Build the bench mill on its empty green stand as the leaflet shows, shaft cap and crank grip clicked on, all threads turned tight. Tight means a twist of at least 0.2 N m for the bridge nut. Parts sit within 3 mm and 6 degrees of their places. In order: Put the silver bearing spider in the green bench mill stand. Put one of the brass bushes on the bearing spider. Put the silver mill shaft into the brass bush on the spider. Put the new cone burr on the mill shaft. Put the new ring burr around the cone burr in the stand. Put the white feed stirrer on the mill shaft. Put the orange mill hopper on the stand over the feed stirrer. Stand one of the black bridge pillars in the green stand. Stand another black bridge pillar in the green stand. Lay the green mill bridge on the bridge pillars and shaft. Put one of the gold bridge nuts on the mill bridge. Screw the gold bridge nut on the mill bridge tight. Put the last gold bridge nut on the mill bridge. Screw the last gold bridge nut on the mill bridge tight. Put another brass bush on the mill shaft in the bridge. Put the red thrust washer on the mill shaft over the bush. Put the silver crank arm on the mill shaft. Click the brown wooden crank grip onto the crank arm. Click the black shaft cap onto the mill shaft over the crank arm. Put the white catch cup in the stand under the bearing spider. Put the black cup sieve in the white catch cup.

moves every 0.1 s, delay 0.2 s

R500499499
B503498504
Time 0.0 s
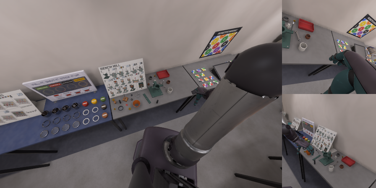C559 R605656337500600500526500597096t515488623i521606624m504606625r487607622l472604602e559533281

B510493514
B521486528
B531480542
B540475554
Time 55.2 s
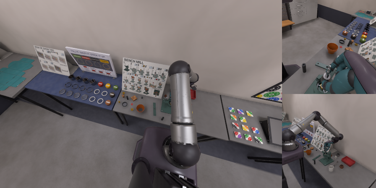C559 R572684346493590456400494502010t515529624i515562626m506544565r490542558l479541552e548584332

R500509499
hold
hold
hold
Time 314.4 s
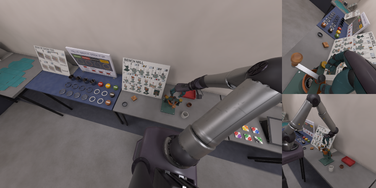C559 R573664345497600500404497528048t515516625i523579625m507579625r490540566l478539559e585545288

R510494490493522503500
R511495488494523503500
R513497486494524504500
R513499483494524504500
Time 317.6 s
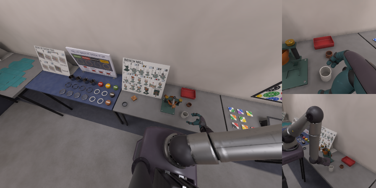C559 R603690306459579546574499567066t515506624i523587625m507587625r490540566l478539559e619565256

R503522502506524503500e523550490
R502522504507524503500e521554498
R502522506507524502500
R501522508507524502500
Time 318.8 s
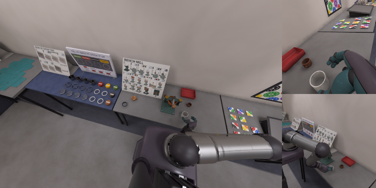C559 R607710314505561579600500494066t515506624i523587625m507587625r490540566l478539559e634619254

hold
hold
R501496506500496500500
R504494514500492500500
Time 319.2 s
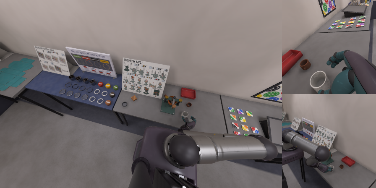C559 R607711315508561579600500490066t515506624i523587625m507587625r490540566l478539559e633621254

R510494526501486500500
R515495534501482500500e499466513
R519497532500478500500e498462509
R520497524500476500500
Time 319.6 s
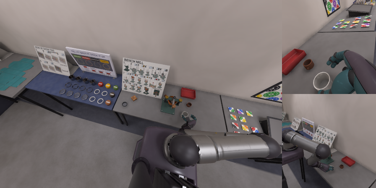C559 R608710319502561580600500497066t515506624i523587625m507587625r490540566l478539559e634616256

R520496508500475499500
R518496493500475499500
R515496479500475499500
R510497471499476500500
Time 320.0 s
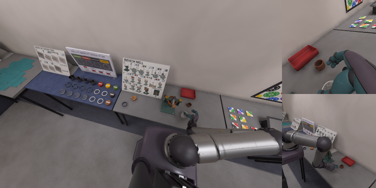C559 R614709328481560578597500523066t515506624i523587625m507587625r490540566l478539559e633604258

R504501471499476500500
R498505477499478500500
R495508487500481500500e500502498
R494508496500485500500e501504501
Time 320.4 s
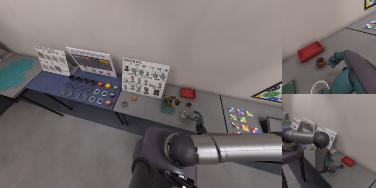C559 R617708321461560570587500549066t515506624i523587625m507587625r490540566l478539559e632596252

R495506500e501505503
R497503501500495500500e500503504
R498501500e500501502
hold
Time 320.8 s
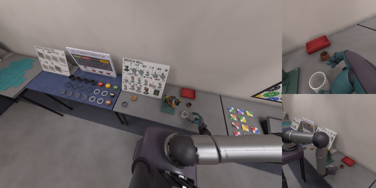C559 R615711317449560561577500564066t515506624i523587625m507587625r490540566l478539559e632597252

hold
hold
R495505504
R490511509
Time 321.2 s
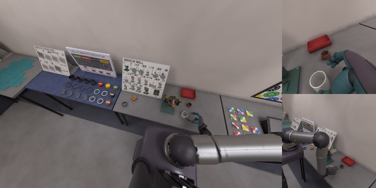C559 R615711317448560561576500565066t515506624i523587625m507587625r490540566l478539559e632597253

R486516514
R485518516
R486518516
R487517514
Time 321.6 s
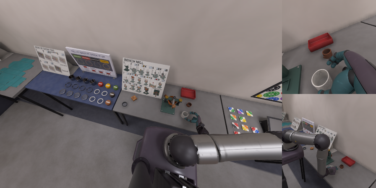C559 R612714320448560561576500565066t515506624i523587625m507587625r490540566l478539559e633600254

R490511510
hold
hold
Rt500506500i500494500m500495500
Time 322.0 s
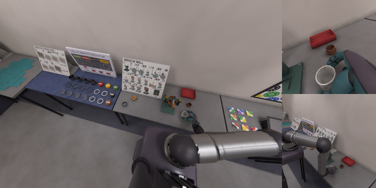C559 R608719325448560561576500565066t515506624i523587625m507587625r490540566l478539559e633607257

hold
Rt500506500i500494500m500495500
Rt500505500i500495500m500495500
Ri500495500m500495500
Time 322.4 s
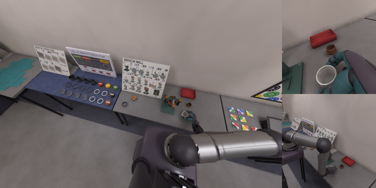C559 R608720325448560561576500565056t515511624i523582625m507583625r490540566l478539559e633607257

Rt500504500i500496500m500495500
Rt499500500i500500501m499500500
Rt500507499i500498500m500498499r500500499l501500499
Rt501514498i500494499m500495499r500500497l501500497
Rt501518497i499492498m500492498
Rt501516498i499492499r500500497l501500497
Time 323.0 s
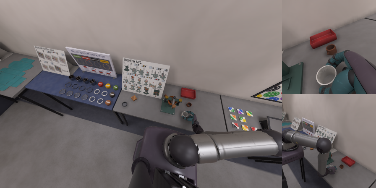C559 R608720325448560561576500565049t515515624i523578626m506579625r490540565l479539559e633607257

Rt501517497i499491499m500490498r500500497
Rl500500498
Rr500500497l500500498
hold
Rm500491499r500501497l500501498
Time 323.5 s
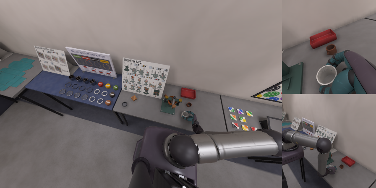C559 R608720325448560561576500565047t515516624i523577625m507578625r490540561l479540555e633607257

hold
R500495499500501500500
R500486500r500501499l500501498
R502477501500504500500
R506471504500509500500
R509470506500515500500m499491498r499501499
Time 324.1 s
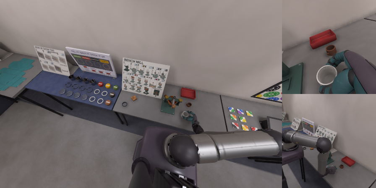C559 R608718325448560561576500565047t515516624i524577625m507578626r490541557l478541552e633606257

R508472508500520500500
R503476508500523500500
R494481507500524500500
R483487504500524500500e502512507
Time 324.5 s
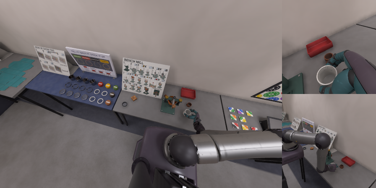C559 R611709327457560567585500553047t515516624i523577625m506578626r490542556l478541551e632598256

R470493502500524500500e503531512
R456499499500523500500e504548518
R443506496499521500500e501569523
R436511494499518500500e496583525
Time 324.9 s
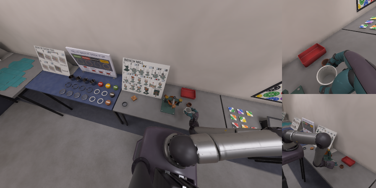C559 R608704329477560577596500529047t515516624i523577625m506578626r490542556l478541551e632601258

R432515492499514500500e487591528
R443513493500509500500e484576524
R463509495500505500500
hold
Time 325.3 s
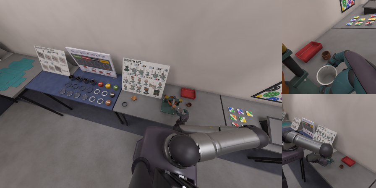C559 R587708328495561579600500506047t515516624i523577625m506578626r490542556l478541551e630631268

hold
hold
hold
R481505498500501500500
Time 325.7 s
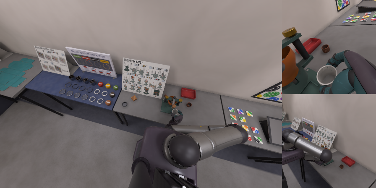C559 R581709327497561579600500503047t515516624i523577625m506578626r490542556l478541551e629637269

R473508497500502500500
R475507497
hold
hold
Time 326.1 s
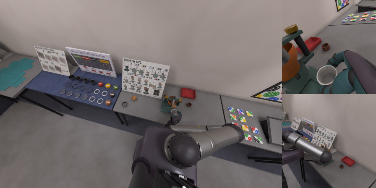C559 R577711327498561579600501502047t515516624i523577625m506578626r490542556l478541551e627642272

hold
hold
hold
R501499499
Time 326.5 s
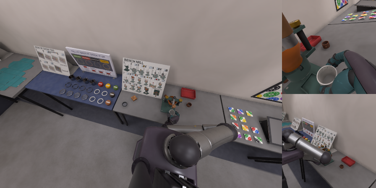C559 R574711326499561579600500501047t515516624i523577625m506578626r490542556l478541551e625646273

R502499499 B500502500
R503500499 B500503500
R503500499 B500504500
R504500499 B499504500
R506499498t501517498m500490497r500501499 B499505500
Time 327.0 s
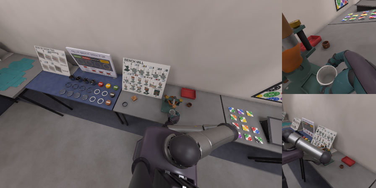C559 R575711326499561579600501501047t515516624i523577625m506578626r490542556l478541551e625645272

R507499498 B499506500
R508499498 B500507500
R508499498 B500507500
R509499498 B499508500
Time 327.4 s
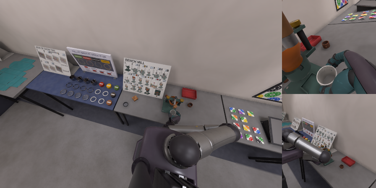C559 R577711326499561579600500501047t515515624i523576625m506578625r490543556l478541551e626643272

R510499497 B499509500
R511499497e505490491 B499510500
R512500497 B499510500
R514500497 B499511500
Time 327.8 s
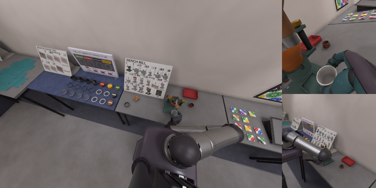C559 R580711326499561579600501501047t515515624i523576625m506578625r490543556l478541551e628640270

R515500496 B499512500
R515499497 B499512500
R515499497 B499513500
R516499497 B499513500
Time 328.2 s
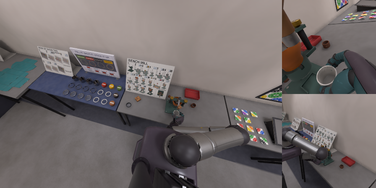C559 R585712325499561579600501501047t515515624i523576625m506578625r490543556l478541551e630635267

R517499496 B498514500
R518499496 B498515500
R518499495 B498515500
R519499496e503485490 B499515500
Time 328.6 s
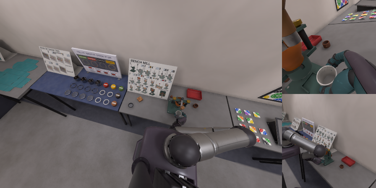C559 R590712324499561579600500501047t515515624i523576625m506578625r490543556l478541551e631632265

R520500496e504484489 B499516500
R521500496e504483489 B499517500
R520499496e502484491 B498517500
R520499496e502484491 B498517500
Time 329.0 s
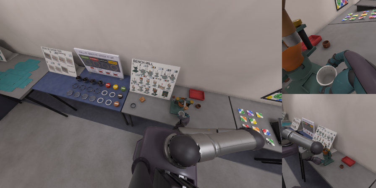C559 R597712323499561579600501501047t515515624i523576625m506578625r490543556l478541551e633626262

R521499495 B498517500
R521499495 B499517500
R521499495 B499517500
R522499496 B498518500
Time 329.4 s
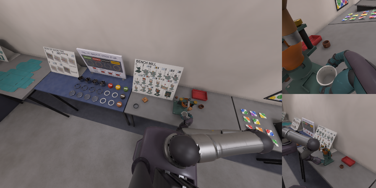C559 R604712322499561579600500501047t515515624i523576625m506578625r490543556l478541551e634620259

R522499496 B498518500
R522499495e500486491 B498518500
R522500495e500488489 B498517500
R522499495 B498517500
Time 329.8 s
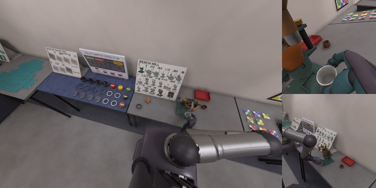C559 R611711320499561579600500501047t515515624i523576625m506578625r490543556l478541551e635615257

R522499495 B499518500
R521499496 B499518500
R521499497 B498518500
R521499496 B498517500
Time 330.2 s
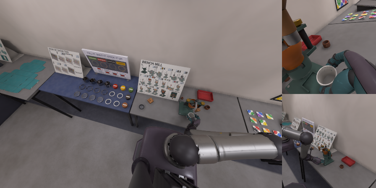C559 R618711319499561579600501501047t515515624i523576625m506578625r490543556l478541551e634610254

R521499495 B498517500
R521499495e499491492 B499516500
R520500496 B499516500
R520499496 B498516500
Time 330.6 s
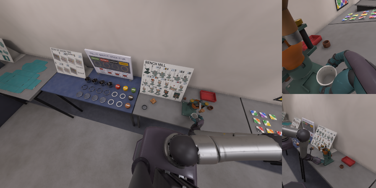C559 R625712318499561579600501501047t515515624i523576625m506578625r490543556l478541551e634606253

R519499496 B498516500
R518499496 B498515500
R518499496 B499515500
R518499496 B499514500
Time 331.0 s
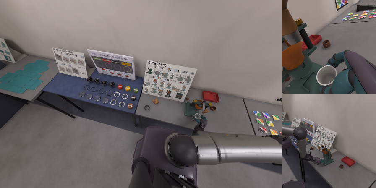C559 R633711317499561579600501501047t515515624i523576625m506578625r490543556l478541551e633603250

R517499496e499496493 B499514500
R516500497 B499513500
R515499497 B499512500
R515499497 B499512500
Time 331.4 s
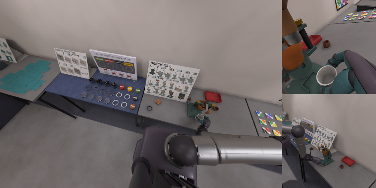C559 R638711316499561579600500501047t515515624i523576625m506578625r490543556l478541551e633601249

R514499497 B499511500
R512499497 B499511500
R512499497 B499510500
R512499497 B499509500
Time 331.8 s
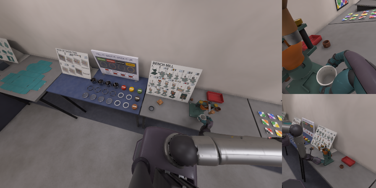C559 R643711315499561579600501501047t515515624i523576625m506578625r490543556l478541551e633600248

R510499497 B499508500
R509499498 B499508500
R508499498 B499507500
R507499499 B499506500
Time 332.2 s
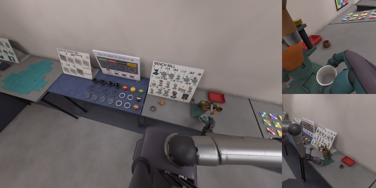C559 R647711314499561579600501501047t515515624i523576625m506578625r490543556l478541551e633599248

R506500498 B500505500
R505500499 B500504500
R504499499 B500503500
R503499499 B499503500
